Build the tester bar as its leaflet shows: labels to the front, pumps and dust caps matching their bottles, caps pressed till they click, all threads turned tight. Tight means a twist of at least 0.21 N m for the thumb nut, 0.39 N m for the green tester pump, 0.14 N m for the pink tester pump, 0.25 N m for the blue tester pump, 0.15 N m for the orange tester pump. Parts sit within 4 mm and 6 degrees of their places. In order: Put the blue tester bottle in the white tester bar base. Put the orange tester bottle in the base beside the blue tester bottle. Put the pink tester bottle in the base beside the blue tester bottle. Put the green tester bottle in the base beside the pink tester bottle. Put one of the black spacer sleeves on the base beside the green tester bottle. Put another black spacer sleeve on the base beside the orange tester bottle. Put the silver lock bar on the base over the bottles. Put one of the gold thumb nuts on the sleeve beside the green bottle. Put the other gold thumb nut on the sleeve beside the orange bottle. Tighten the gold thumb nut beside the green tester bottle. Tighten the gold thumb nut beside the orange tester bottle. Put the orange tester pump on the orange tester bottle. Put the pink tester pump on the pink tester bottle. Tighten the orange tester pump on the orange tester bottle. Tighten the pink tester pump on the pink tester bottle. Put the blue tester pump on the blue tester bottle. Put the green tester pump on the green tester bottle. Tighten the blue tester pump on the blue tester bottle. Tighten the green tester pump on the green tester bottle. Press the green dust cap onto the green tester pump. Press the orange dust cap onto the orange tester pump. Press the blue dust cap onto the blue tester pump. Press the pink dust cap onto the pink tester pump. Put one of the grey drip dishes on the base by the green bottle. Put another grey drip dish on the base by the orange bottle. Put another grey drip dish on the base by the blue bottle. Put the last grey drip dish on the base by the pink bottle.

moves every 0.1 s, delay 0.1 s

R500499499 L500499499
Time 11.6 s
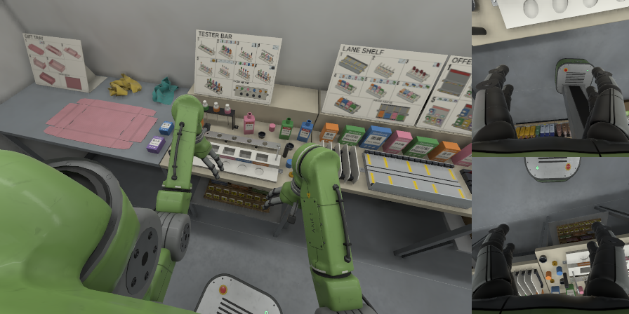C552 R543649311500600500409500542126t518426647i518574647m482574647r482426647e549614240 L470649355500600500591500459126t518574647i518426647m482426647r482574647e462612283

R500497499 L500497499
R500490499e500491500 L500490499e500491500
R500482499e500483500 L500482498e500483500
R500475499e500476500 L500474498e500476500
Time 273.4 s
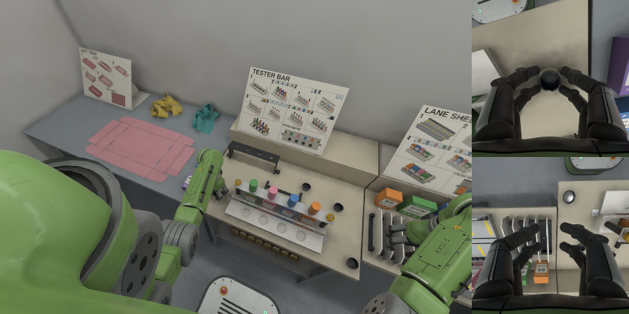C552 R629666291499600499409500541033t518475647i518524647m482524647r482476647e571616242 L478707358500600500422500563027t519521646i518478646m482478647r482521647e464629284

R480528557 Li500503500m500501500r500499500
R479528558 Lt500497500i500504500m500505499r500495499
R479528558 Lt500493498i500510497m500511497r500490497
R480529557 Lt500492498i500511496m500513496r500488496
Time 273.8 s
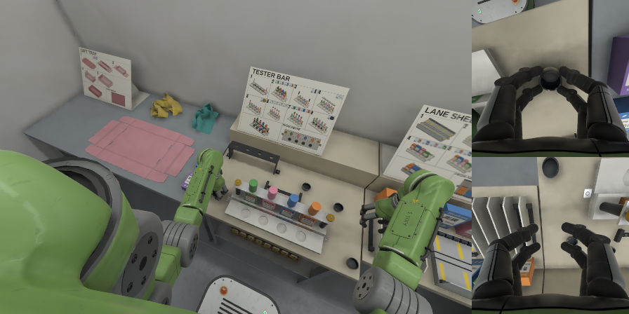C552 R622678313499600498409500541036t518474647i518526647m482526647r482474647e574620253 L478707358500600500422500563022t519520646i518482646m482480647r482519647e463629283

R481533553 Lm500512496
R484536545 Lt499493498r500489496
R489533529 Li500510496m500510496
R494526513 L500498498t499493497r500489496
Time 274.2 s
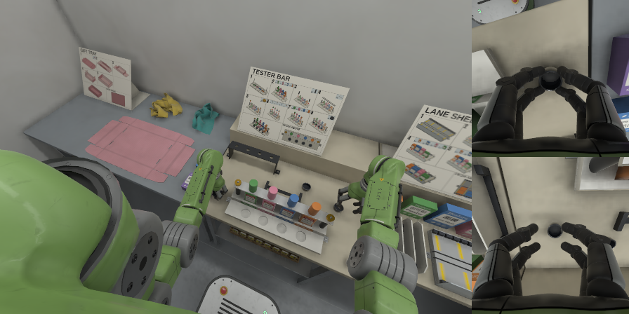C552 R615692335499600498409500541036t518474647i518526647m482526647r482474647e577619269 L478707358500600500422500563018t519518646i518484645m482484646r482516646e464629283

R497515503 L502489492500499499500m500511496
L506481483500498500500r500488496
L514478468500495500500t500492497i500511496m500512495r500487495
L522480455500492500500t500491496i500513495m500514494r500486494
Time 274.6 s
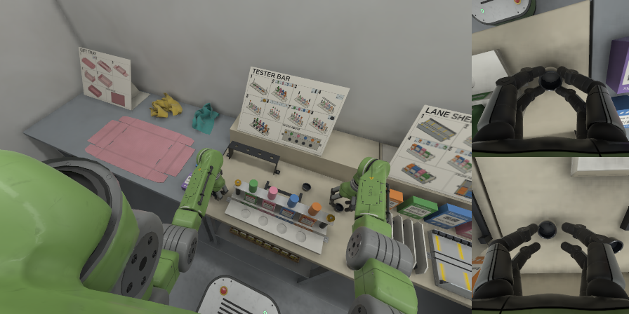C552 R613699338500600499409500541036t518474647i518526647m482526647r482474647e577620272 L479703354500600500422500562017t519517646i518484645m482484646r482516646e463628279

L533484453500490500500
L543489459499490500500t499491497
L552495473499490499500m500513495
R500500500 L555501485499490499500
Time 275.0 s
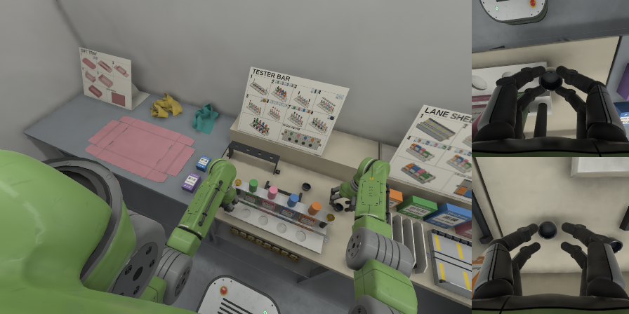C552 R613699339500600500409500541036t518474647i518526647m482526647r482474647e577620273 L492696338499600501414499552016t519516645i518484645m482484645r482516645e461625267

L546508493499492499500
L531513496499495499500
L516511497
L505505498
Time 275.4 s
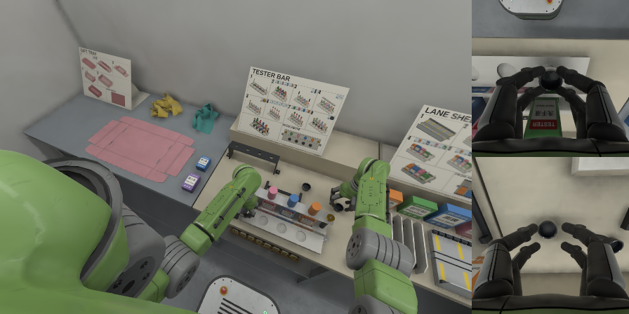C552 R613699339500600500409500541036t518474647i518526647m482526647r482474647e577620272 L510699333499600500409499542016t519516645i518484645m482484645r482516645e465625271

hold
hold
hold
L500500500
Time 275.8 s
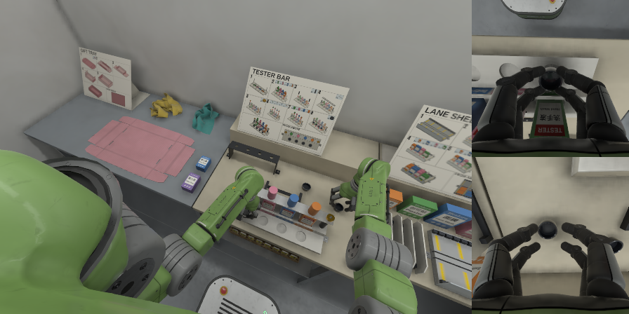C552 R613699339500600500409500541036t518474647i518526647m482526647r482474647e577620273 L512701333500600500409500541016t519516645i518484645m482484645r482516645e465626272

hold
hold
L499503499
L499507499
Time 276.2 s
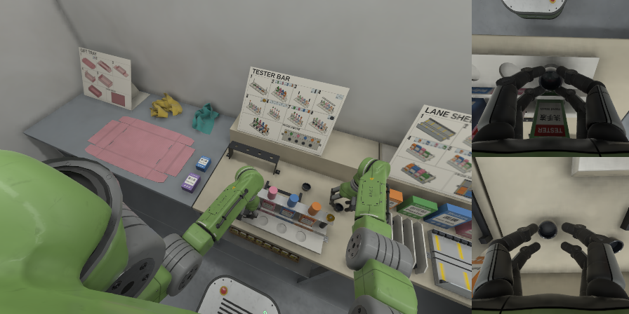C552 R613699339500600500409500541036t518474647i518526647m482526647r482474647e577620272 L512701333500600500409500541016t519516645i518484645m482484645r482516645e465626272

L499509499
L499509499
L500506499
L500502500
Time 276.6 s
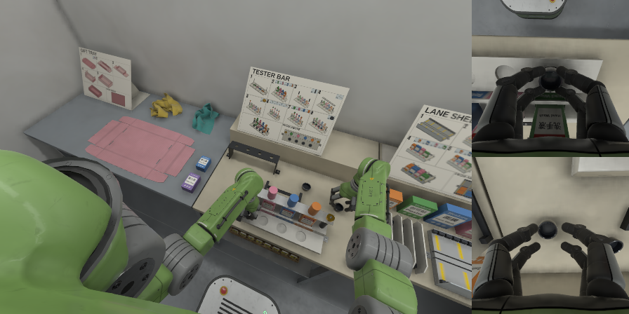C552 R613699339500600500409500541036t518474647i518526647m482526647r482474647e577620272 L512705333500600500409500541016t519516645i518484645m482484645r482516645e466627272

hold
hold
R502506499 L499499499t499494498i500509497m500510497r500490497
R503513499 Lt500498499i500503499m500504499r500496499
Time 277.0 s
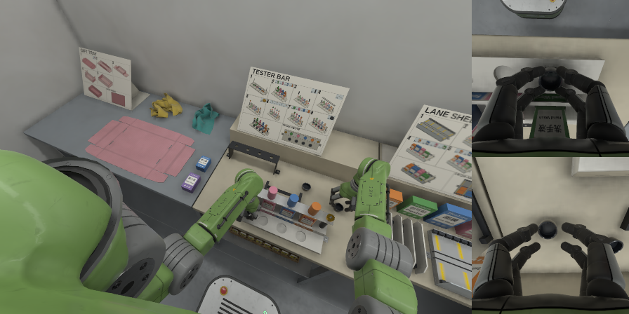C552 R613699339500600500409500541036t518474647i518526647m482526647r482474647e577620273 L512705333500600500409500541016t519516645i518484645m482484645r482516645e466627272

R503517499 Lt500501500i500499500m500499500r500501500
R502517499 Lt500501500i500499500
R501512499 Lt500502500i500498500m500498500r500502500
R499505499 Lt500502500i500498500m500498500r500502500
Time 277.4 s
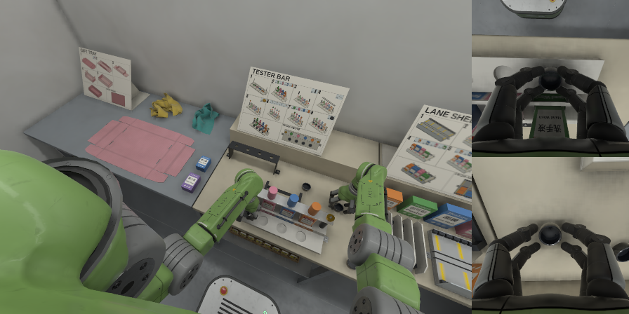C552 R615707338500600499409500541036t518474647i518526647m482526647r482474647e579620274 L512705333500600500409500541019t520518646i518483646m482482646r482518646e466627272

Lt499506500i500494500m500494500r500506500
Lt499508500i500492500m500492500r500508500
Lt499507501i500493501
Lt500503501i500496501m500497501r500503501
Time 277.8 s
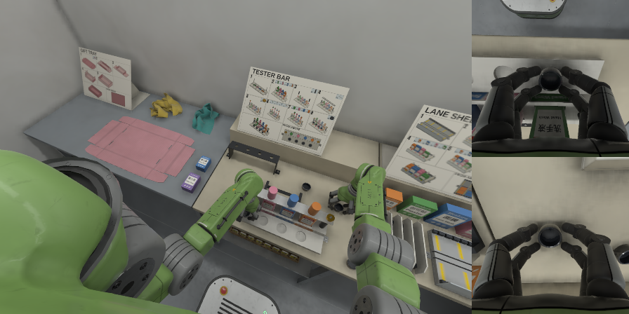C552 R615707339500600500409500541036t518474647i518526647m482526647r482474647e579620275 L512705333500600500409500541032t519525646i518476646m482476646r482524646e466627272

R500500499 Lt500500501i500499501
Li500501500m500501500r500499500
Rt500505500i500494500m500494500r500506500 Lt500495498i500507498m500507498r500493498
Rt500511500m500490500 Lt499500500i500499500m500499500r500501500
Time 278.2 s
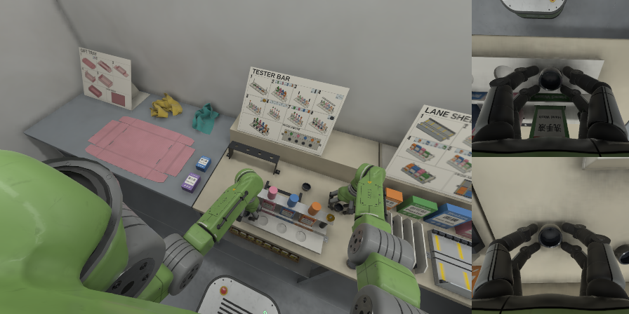C552 R615707339500600500409500541036t518474647i518526647m482526647r482474647e579620275 L512705333500600500409500541035t519526647i518475646m482474646r482526646e466627272

Ri500494500m500495500r500506500 Lt500501500i500498500m500498500r500502500
Rt500505500i500494500m500495500r500506500 Li500496501
Ri500496499m500497499r500503499 Lr500502501
Rt500505498i500491497m500490497r500508497
